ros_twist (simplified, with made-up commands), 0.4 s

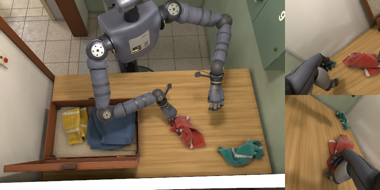R 459 -2 19, -3 -5 -100, 93 36 -4, 28, tips 16 25 125, 21 68 125, 4 68 125, -13 68 122, -27 71 109. L 573 182 195, 21 -12 -97, -84 49 -25, 34, tips 15 -22 124, 21 -72 125, 4 -71 125, -13 -72 122, -27 -74 109. Base. Camera 715 -332 1402, -31 17 -94, 53 85 -2

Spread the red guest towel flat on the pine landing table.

right_twist: {linear: {x: 0.000, y: 0.000, z: 0.000}, angular: {x: 0.00, y: 0.00, z: 0.00}}
right_gripper: {position: 0.028}
right_thumb: {thumb_x: 0.000, thumb_y: 0.000, thumb_z: 0.000}
right_index: {index_x: -0.001, index_y: 0.002, index_z: 0.003}
right_middle: {middle_x: 0.003, middle_y: 0.001, middle_z: -0.001}
right_ring: {ring_x: 0.000, ring_y: 0.000, ring_z: 0.000}
right_little: {little_x: 0.000, little_y: 0.000, little_z: 0.000}
left_twist: {linear: {x: 0.104, y: -0.091, z: -0.087}, angular: {x: 0.07, y: 0.14, z: 0.11}}
left_gripper: {position: 0.035}
left_thumb: {thumb_x: 0.000, thumb_y: 0.000, thumb_z: 0.000}
left_index: {index_x: 0.000, index_y: 0.000, index_z: 0.000}
left_middle: {middle_x: 0.000, middle_y: 0.000, middle_z: 0.000}
left_ring: {ring_x: 0.000, ring_y: 0.000, ring_z: 0.000}
left_little: {little_x: 0.000, little_y: 0.000, little_z: 0.000}
cmd_vel: {linear: {x: 0.000, y: 0.000}, angular: {z: 0.000}}
